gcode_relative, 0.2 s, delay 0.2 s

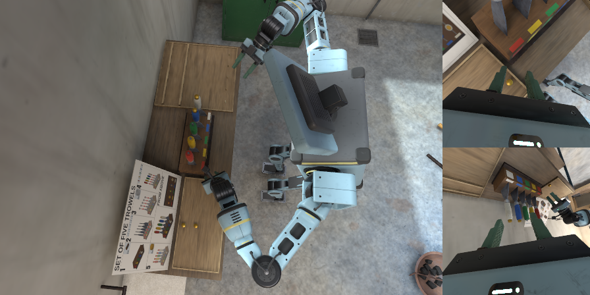R 392 -241 307, 50 57 -65, -75 66 0, 56. L 471 188 102, 27 -42 -87, -84 -55 1, 40. Base. Camera 425 428 1282, 1 -31 -95, -99 -11 2

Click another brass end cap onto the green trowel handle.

T2 G91 G1 X-0.9 Y3.6 Z-18.6 A-0.1 B0.0 C-3.6 S40.0
